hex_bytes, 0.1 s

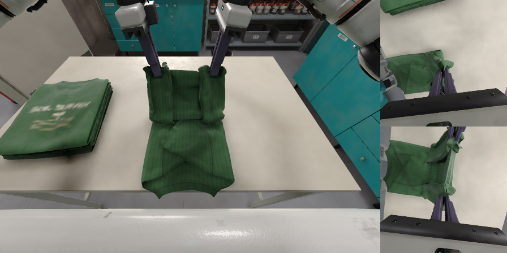R 76 252 397, -14 99 0, -3 0 100, 8. L -103 252 392, 14 99 -1, -3 1 100, 8. Base. Head 0 55. Camera 1224, 0 82 58, 100 0 0

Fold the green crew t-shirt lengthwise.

81081078280F801802F1E7EF80C781800800800F1E800800800800800
